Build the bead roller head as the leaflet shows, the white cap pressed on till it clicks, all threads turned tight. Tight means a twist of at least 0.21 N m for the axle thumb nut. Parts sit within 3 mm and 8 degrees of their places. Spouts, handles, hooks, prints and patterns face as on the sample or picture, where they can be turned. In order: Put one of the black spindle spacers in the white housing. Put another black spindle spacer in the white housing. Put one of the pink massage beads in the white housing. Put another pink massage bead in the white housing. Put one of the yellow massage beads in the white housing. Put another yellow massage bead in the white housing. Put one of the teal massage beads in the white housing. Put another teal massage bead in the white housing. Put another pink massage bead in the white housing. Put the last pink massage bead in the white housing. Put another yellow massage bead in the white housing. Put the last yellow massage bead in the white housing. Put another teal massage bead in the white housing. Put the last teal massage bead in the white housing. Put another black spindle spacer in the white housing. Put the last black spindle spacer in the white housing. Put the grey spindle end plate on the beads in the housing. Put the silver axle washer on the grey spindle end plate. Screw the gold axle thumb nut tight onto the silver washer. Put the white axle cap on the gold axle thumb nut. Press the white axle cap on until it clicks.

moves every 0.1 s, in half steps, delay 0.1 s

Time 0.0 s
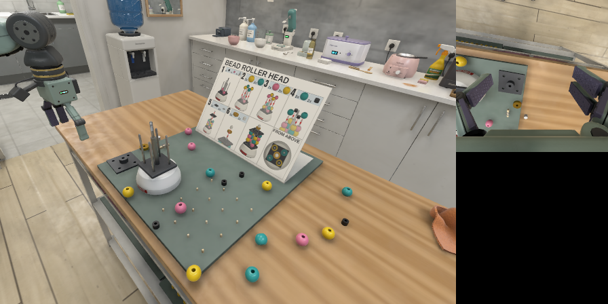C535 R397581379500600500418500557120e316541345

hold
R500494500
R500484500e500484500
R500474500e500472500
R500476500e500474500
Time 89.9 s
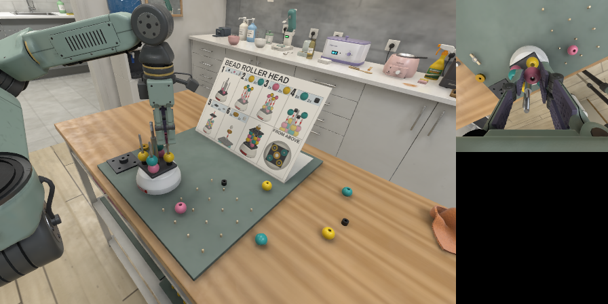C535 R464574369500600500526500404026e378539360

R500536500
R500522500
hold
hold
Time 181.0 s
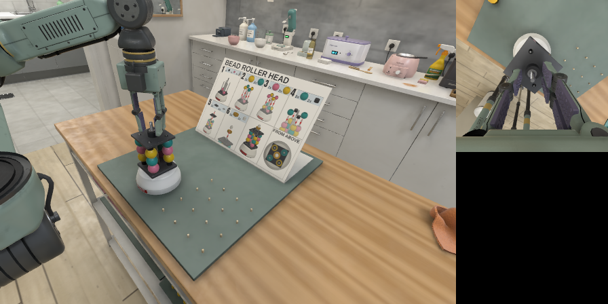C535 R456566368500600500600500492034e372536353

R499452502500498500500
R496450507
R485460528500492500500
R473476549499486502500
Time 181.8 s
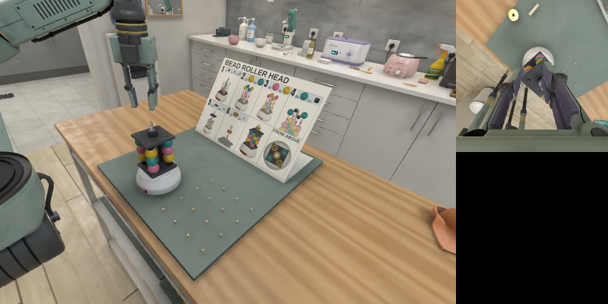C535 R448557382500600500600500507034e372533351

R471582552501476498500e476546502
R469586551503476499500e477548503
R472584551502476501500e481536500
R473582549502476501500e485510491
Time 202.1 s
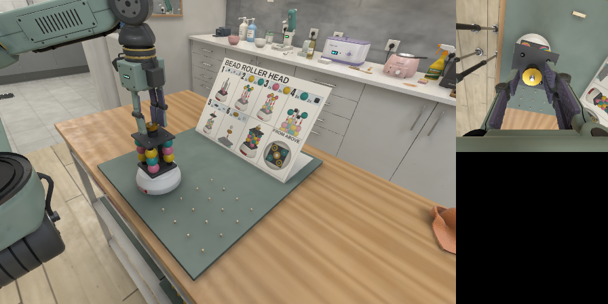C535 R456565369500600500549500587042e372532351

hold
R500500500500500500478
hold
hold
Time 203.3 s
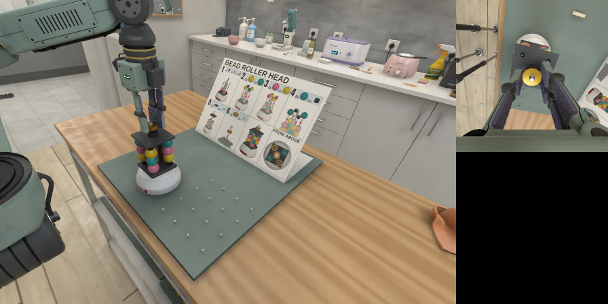C535 R456565369500600500555500584029e372532351

R500500500500602500500e503514511
R500500500500606500500e499504502
R500500500500606500500e501504503
R499500502500610500500e502502501
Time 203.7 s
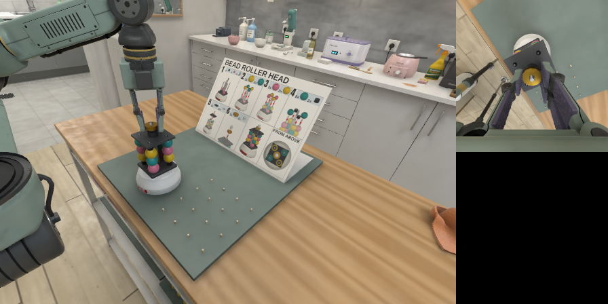C535 R456565369500600500597500523029e373537354

R499500502500610500500e500500500
R499500502500608500500e499496497
R499500502500606500500e500500500
R499500502500608500500e501504503
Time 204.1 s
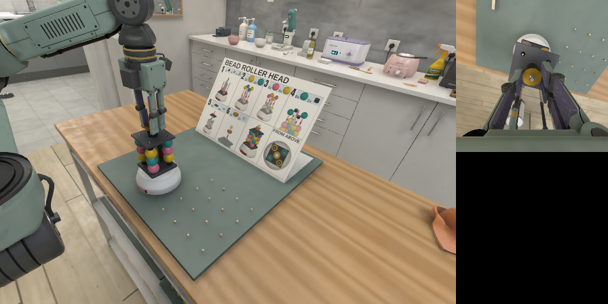C535 R456565369500600500584500446029e373537354

R499500502500608500500e502500501
R499500502500608500500e502500501
R499500502500606500500e499496497
R501500503502606501500e501496498
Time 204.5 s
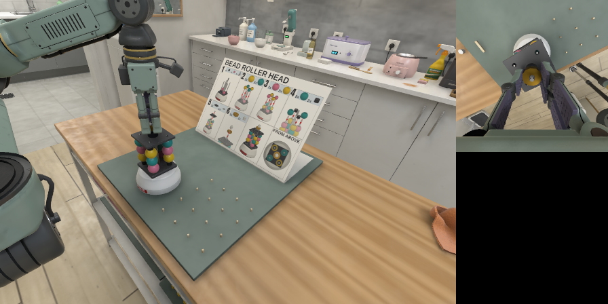C535 R456565369500600500519500402029e373537355

R501500503502608501500e502502504
R501500503500608500500e501502503
R501500503500608500500e500500500
R501500503500608500500e499494495
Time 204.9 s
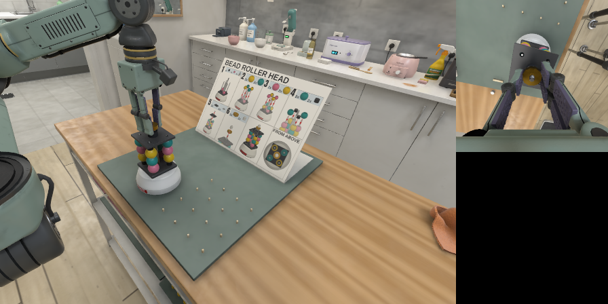C535 R456565369500600500442500419029e373537355

R501500503500608500500e501498498
R501500503500604500500e501504503
R502500501500606500500e501502503
R502500501500606500500e500498500
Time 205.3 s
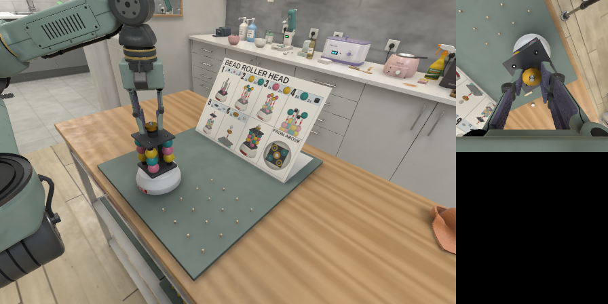C535 R456565369500600500401500486029e373537355

R502500501500606500500e498494496
R502500501500606500500e500500500
R502500501500606500500e501506505
R502500501500600500500e506522517
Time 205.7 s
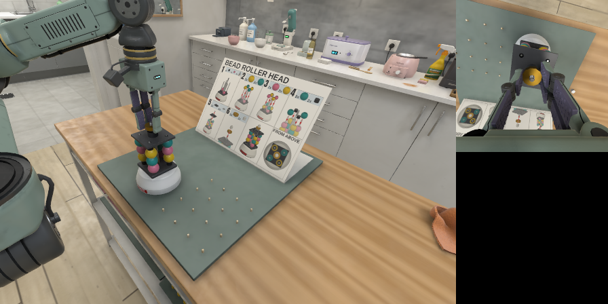C535 R456565369500600500421500561029e373537355

R502500501500562500500
R502500501500524500500
hold
hold
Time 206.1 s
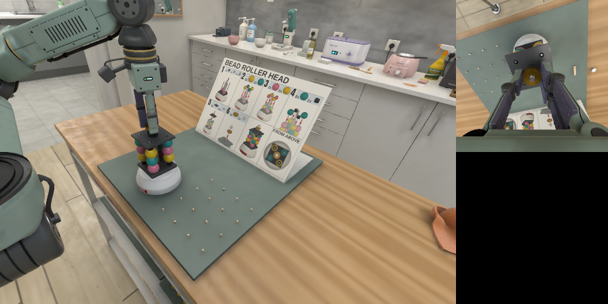C535 R456565369500600500450500586029e374541357

R502500501500498500513
hold
hold
hold
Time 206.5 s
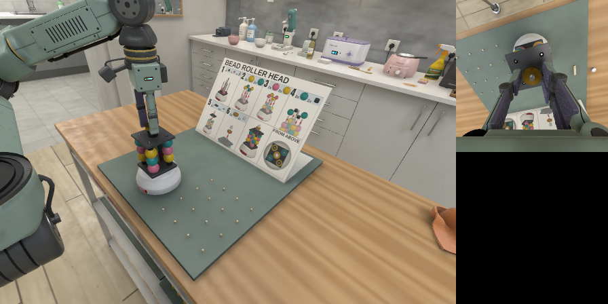C535 R456565369500600500449500586037e374541357

R500500500500492500500
R500500500500456500500
R500500500500416500500e486452461
R500500500500396500500e488458465
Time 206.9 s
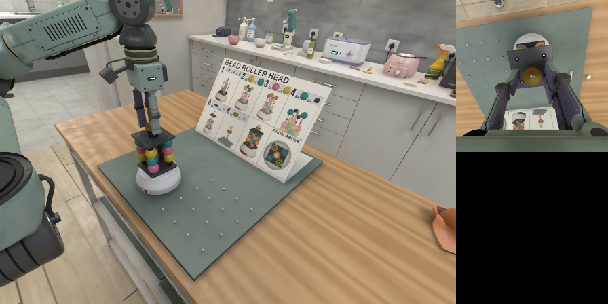C535 R456565369500600500431500573042e374539356

R500498500501394498500e494480483
R500500500501392498500e498500499
R500500500500392500500e500506504
R500500500498394499500e502502501
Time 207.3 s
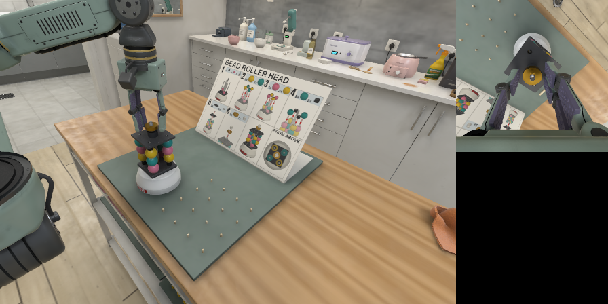C535 R456565369500600501400500501042e372533351

R500500500500394500500e499496497
R499500502500392500500e500500500
R499500502500392500500e501504503
R500500500500394500500e499502502
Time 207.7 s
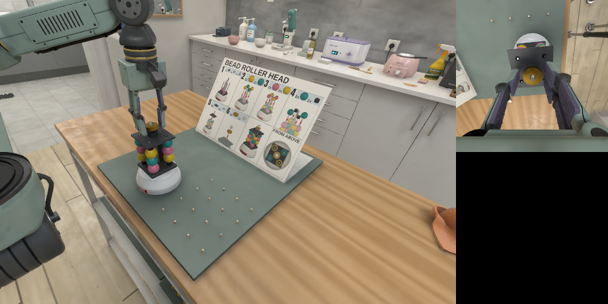C535 R456565369500600500430500428042e372533351

R500500500500394500500e499496497
R500500500500392500500e499498497
R500500500500392500500e501504503
R500500500500392500500e499504502
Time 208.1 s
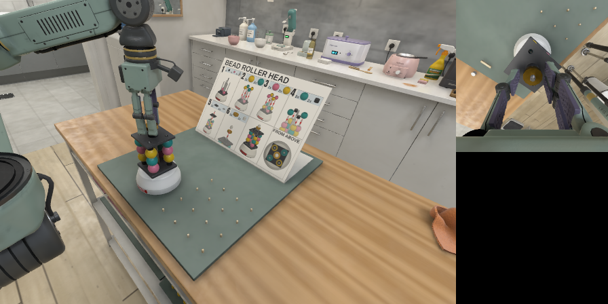C535 R456565369500600500503500400042e372533351

R498500499500392500500e498500499
R498500499500394500500e498498496
R500500500500392500500e499502502
R500500500500394500500e501504503
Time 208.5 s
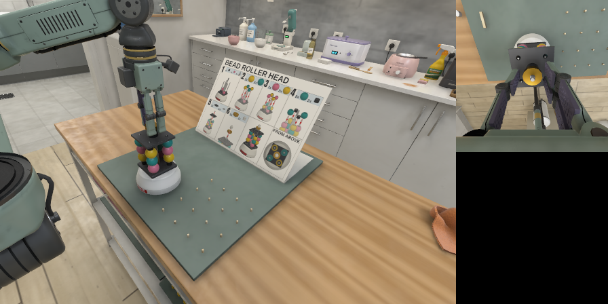C535 R456565369500600500575500433042e372533351

R500500500500394500500e498500499
R498500499500394500500e499498497
R500500500500392500500e501502503
R500500500500394500500e501502503
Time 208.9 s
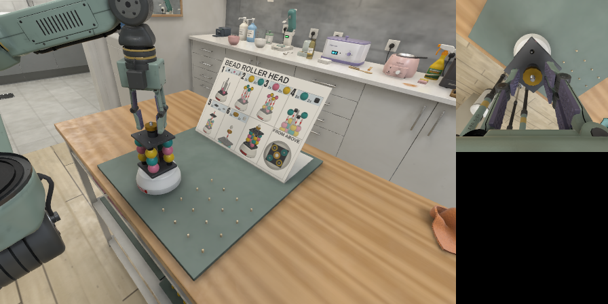C535 R456565369500600500600500507042e372533351

R500500500500392500500e500500500
R501500498500392500500e499496497
R501500498500400500500e501504503
R500500500500440500500e502510508
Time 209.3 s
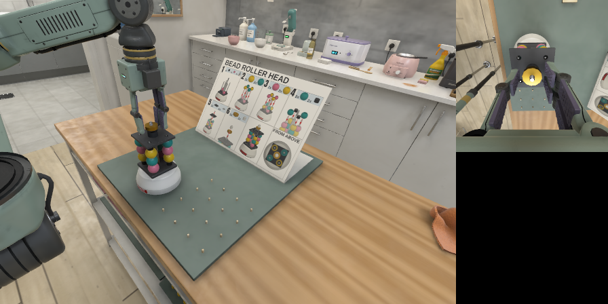C535 R456565369500600500564500577042e372533351

R500500500500478500500
R500500500500496500500
hold
R500500500500500500478
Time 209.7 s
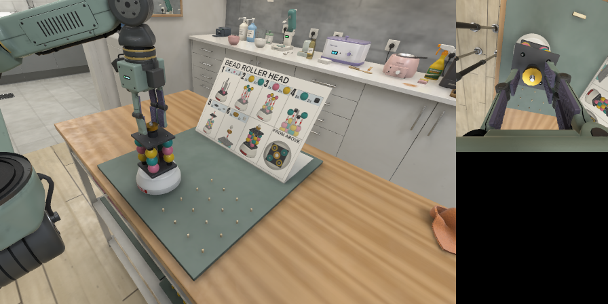C535 R456565369500600500549500587042e372534352

hold
hold
hold
hold
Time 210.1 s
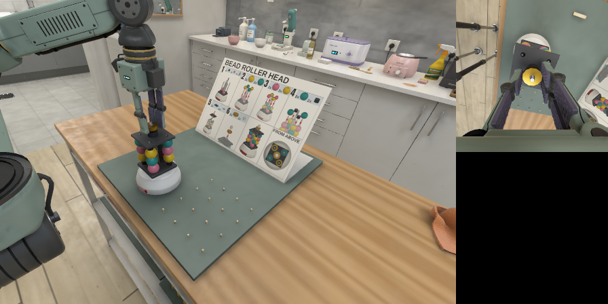C535 R456565369500600500549500587030e372534352

hold
hold
hold
R500500500500508500500
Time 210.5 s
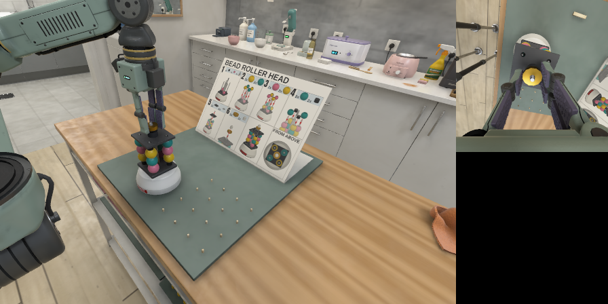C535 R456565369500600500549500587029e372534352

R500500500500546500500
R499500502500584500500e504522516
R499500502500602500500e501504503
R499500502500606500500e498500499
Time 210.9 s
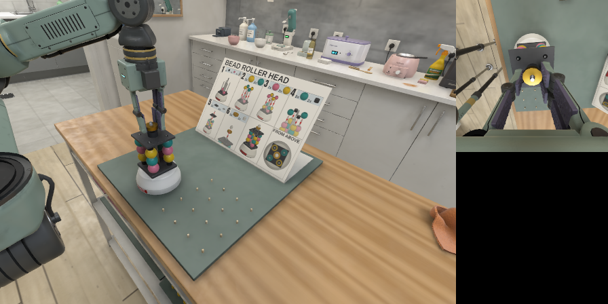C535 R456565369500600500581500559029e373537355

R499500502500606500500e498496496
R499500502500608500500e498500499
R501500503500610500500e501504503
R501500503500608500500e501504503
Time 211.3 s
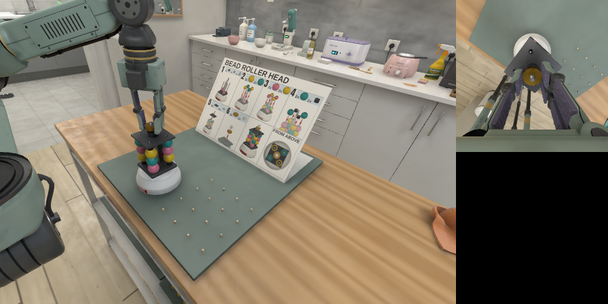C535 R456565369500600500598500482029e373537354

R501500503500606500500e499502502
R501500503500608500500e498496496
R501500503500610500500e498498499
R502500501500608500500e501504503
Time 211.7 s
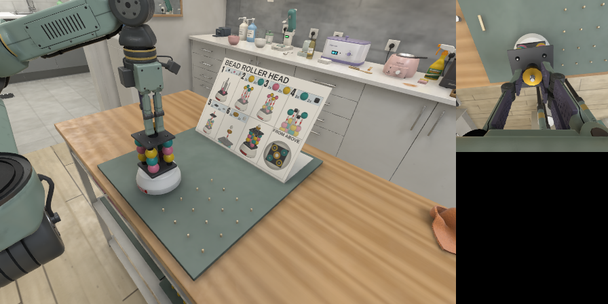C535 R456565369500600500554500416029e373537354

R502500501500606500500e499502502
R502500501500608500500e500500500
R502500501500606500500e498494496
R502500501500608500500e500500500
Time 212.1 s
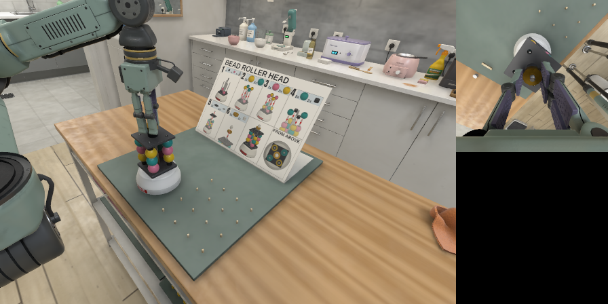C535 R456565369500600500479500402029e373537355

R502500501500610500500e501504503
R500500500500606500500e500502500
R500500500500608500500e500500500
R500500500500606500500e499496497
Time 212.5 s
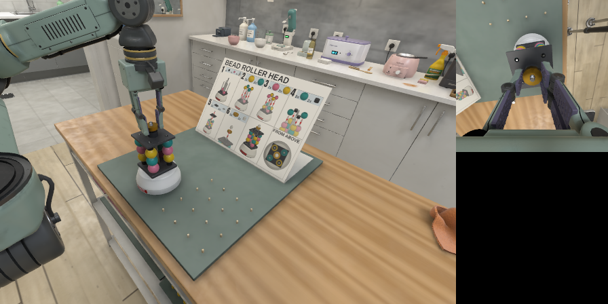C535 R456565369500600500414500449029e373538355

R500500500500608500500e500498500
R500500500500608500500e501504503
R500500500500608500500e502500501
R500500500500608500500e500500500
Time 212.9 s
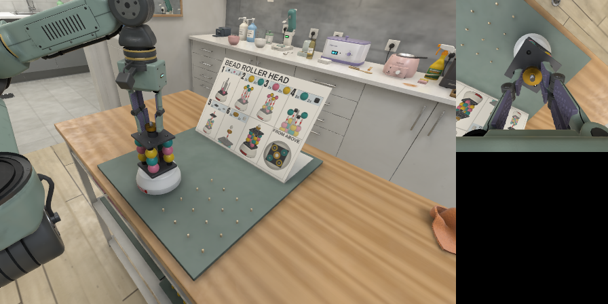C535 R456565369500600500403500526029e373538355

R500500500502610501500e504512509
R500500500502602501500e507520516
R500500500500560500500
R500500500500522500500
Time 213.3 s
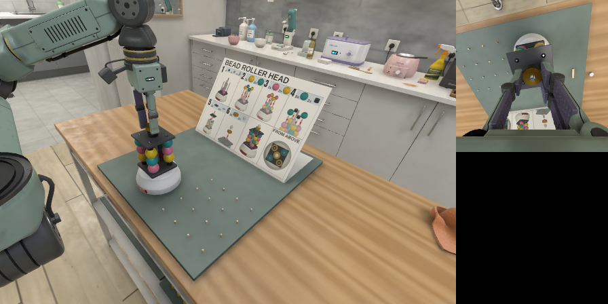C535 R456565369500600500447500585029e374540357

hold
hold
R500500500500500500513
hold
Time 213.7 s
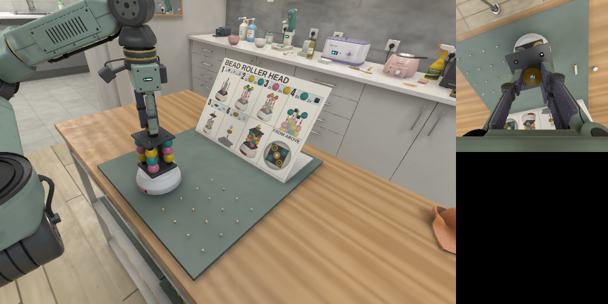C535 R456565369500600500451500587029e374541358

hold
hold
hold
hold
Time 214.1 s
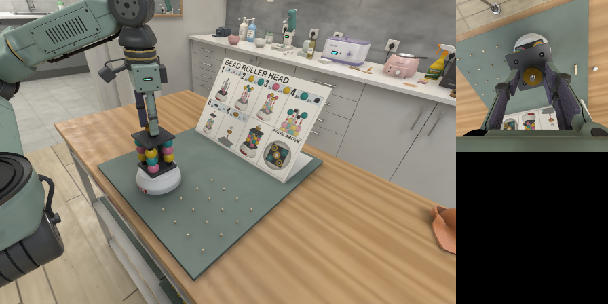C535 R456565369500600500451500587042e374541358

R500500500500492500500
R500500500500454500500e491468476
R500500500500416500500
R500500500500396500500e490458466
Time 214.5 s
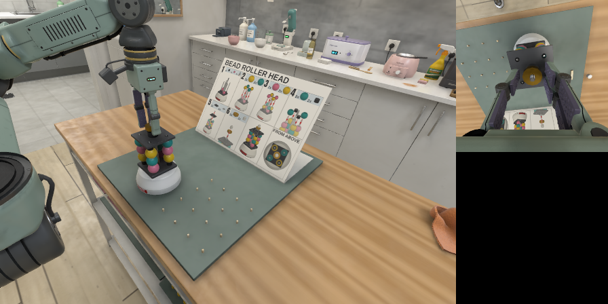C535 R456566369500600500432500573042e373538356

R502500501500394500500e497488489
R501500503500394500500e500500500
R499500502500394500500e500500500
R500500500500394500500e498498499
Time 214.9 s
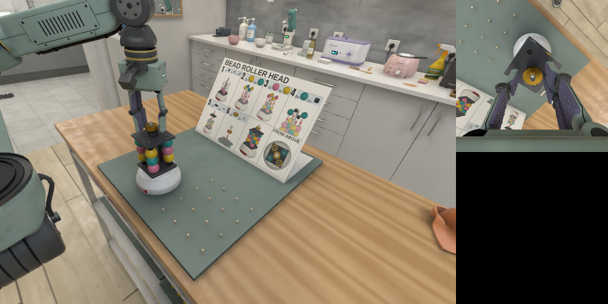C535 R456566369500600500400500502042e372533352

R500500500500394500500e499504502
R500500500500392500500e500506504
R499500502500392500500e500500500
R499500502500390500500e499496497
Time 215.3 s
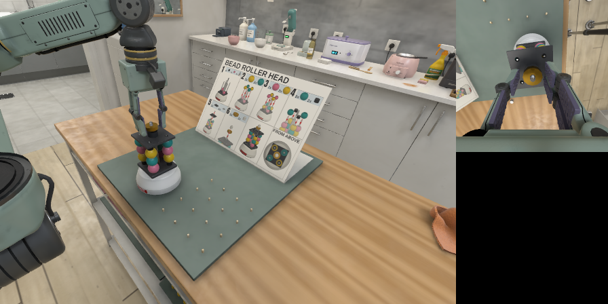C535 R456565369500600500429500430042e372534352

R500500500500394500500e500502500
R500500500500394500500e499504502
R500500500500392500500e499502502
R498500499500390500500e497498498
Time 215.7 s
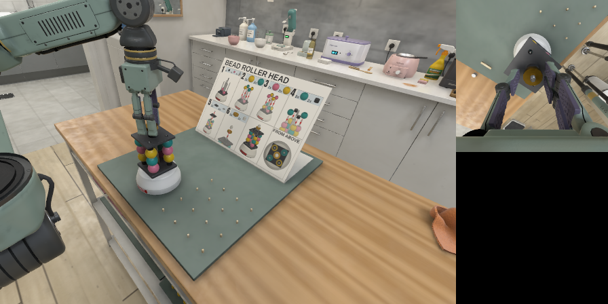C535 R456565369500600500502500400042e372533352

R498500499500394500500e498498496
R500500500500392500500e500502500
R500500500500392500500e501504503
R500500500500392500500e500500500
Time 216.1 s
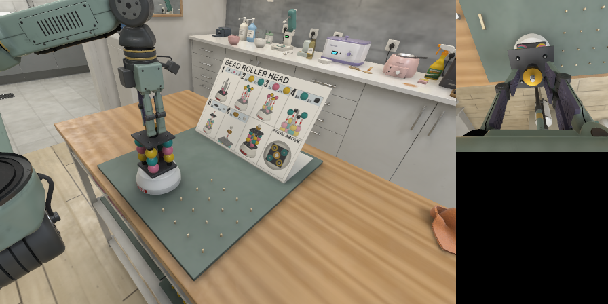C535 R456566369500600500573500432042e372533351

R500500500500394500500e499496497
R500500500500394500500e499502502
R498500499500390500500e501504503
R498500499500392500500e500502500
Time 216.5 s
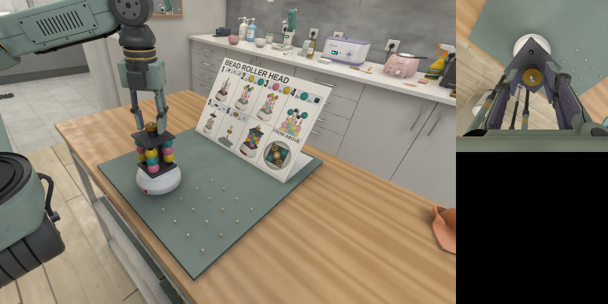C535 R456566369500600500600500506042e372533351

R501500498500394500500e501496498
R501500498500394500500e502500501
R500500500500402500500e501506505
R500500500500440500500e501506505
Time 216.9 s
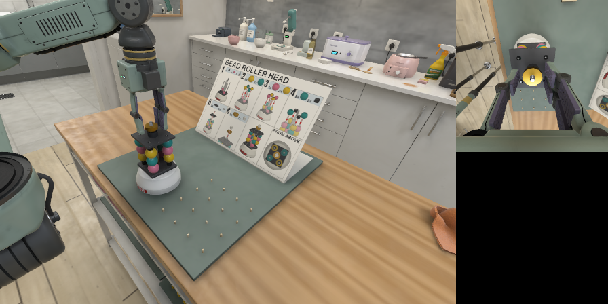C535 R456566369500600500565500576042e372533351

R500500500500478500500
hold
hold
R500500500500502500478
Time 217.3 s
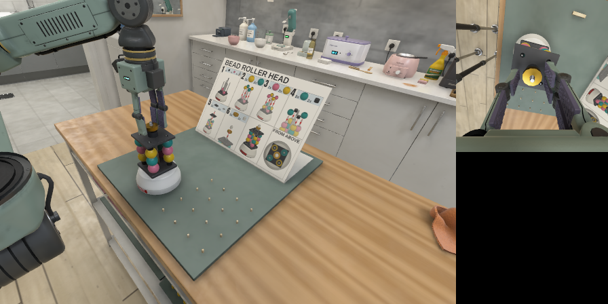C535 R456566369500600500550500586042e372534352

hold
hold
hold
hold
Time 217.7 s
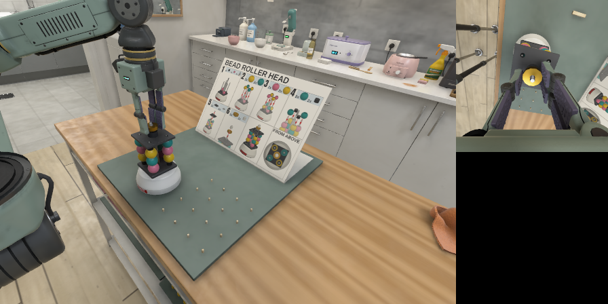C535 R456566369500600500551500586030e372534352

hold
hold
hold
R502500501500506500500
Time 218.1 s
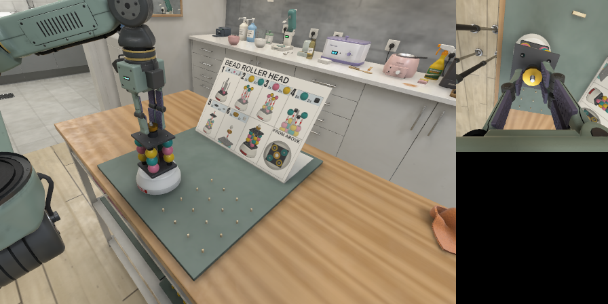C535 R456566369500600500551500586029e372534352

R500500500500542500500
R500500500500582500500e507526520
R500500500500598500500e504512509
R500500500500602500500e502504504
